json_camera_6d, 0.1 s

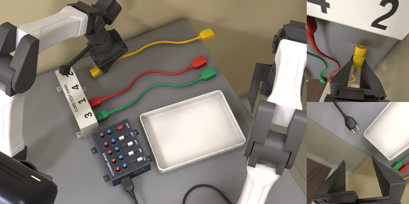R 294 29 1131, 1 50 86, -95 -26 16, 75. L -151 -104 1320, 26 37 89, -46 -76 45, 25. Camera 1120, -3 -50 -87
{"right": {"position": [0.294, 0.029, 1.131], "rotation": [-0.308, 0.823, -0.478, -0.951, -0.262, 0.162], "gripper": 0.075}, "left": {"position": [-0.151, -0.104, 1.320], "rotation": [-0.847, 0.530, 0.021, -0.465, -0.760, 0.454], "gripper": 0.025}}

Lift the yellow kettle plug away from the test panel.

{"right": {"position": [0.294, 0.029, 1.131], "rotation": [-0.308, 0.823, -0.478, -0.951, -0.262, 0.162], "gripper": 0.075}, "left": {"position": [-0.154, -0.107, 1.322], "rotation": [-0.891, 0.450, 0.065, -0.376, -0.810, 0.450], "gripper": 0.015}}
